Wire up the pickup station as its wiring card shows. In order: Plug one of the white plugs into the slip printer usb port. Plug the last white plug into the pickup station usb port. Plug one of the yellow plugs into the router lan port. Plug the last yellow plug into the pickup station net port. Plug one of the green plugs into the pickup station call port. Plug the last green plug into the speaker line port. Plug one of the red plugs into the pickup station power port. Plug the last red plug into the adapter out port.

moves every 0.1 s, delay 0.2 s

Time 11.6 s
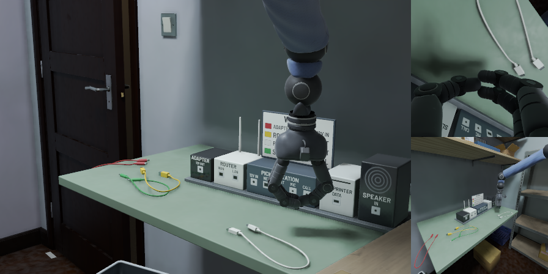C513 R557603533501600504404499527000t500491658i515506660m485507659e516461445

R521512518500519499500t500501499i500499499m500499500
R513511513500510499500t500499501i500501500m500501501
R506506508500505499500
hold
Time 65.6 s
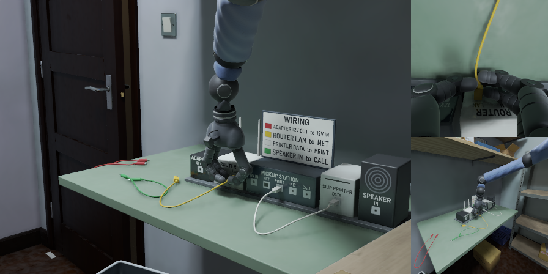C513 R515610594504599512423495564014t500480659i515514660m485519660e517479485

R484479497499499500500m500502500e502489500
R474475503498498501500t500501499e501490508
R463485520496497501500e498497531
R454498536495495502500e494503553
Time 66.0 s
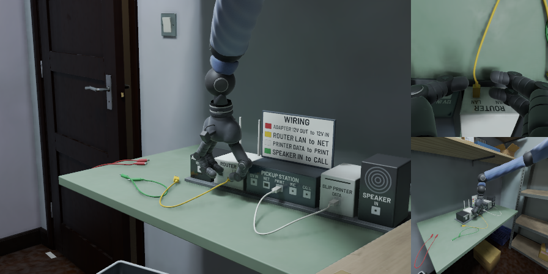C513 R510603593504599512423496563035t500470659i515527660m485527660e517474485

R450503544494494502500
R452504543494495501500
R456508538495496501500
R463511530497496501500e484511546
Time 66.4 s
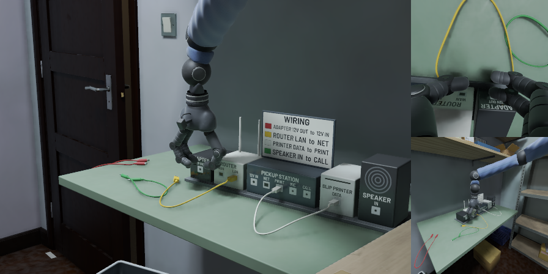C513 R491602608501600505418498558034t500471659i515528660m485527660e513477511

R474510520
R484507512499499500500
R492503506
hold
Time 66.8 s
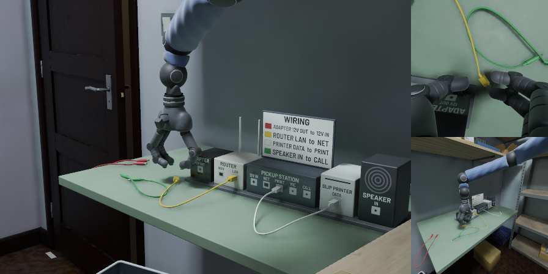C513 R477607620500600500416500554034t500471659i515528660m485527660e508480525

hold
hold
R500505500501499500500
R501511501501499499500
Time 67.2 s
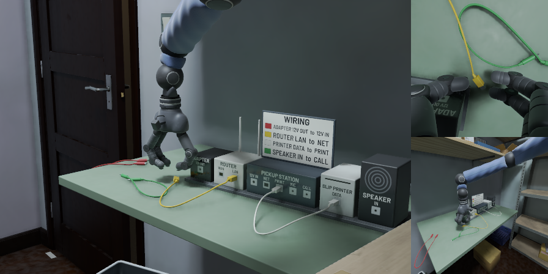C513 R476608621500600500416500554034t500471659i515528660m485527660e507481526

R502517502501499499500
R502520502502499499500
R500518501
R499511500
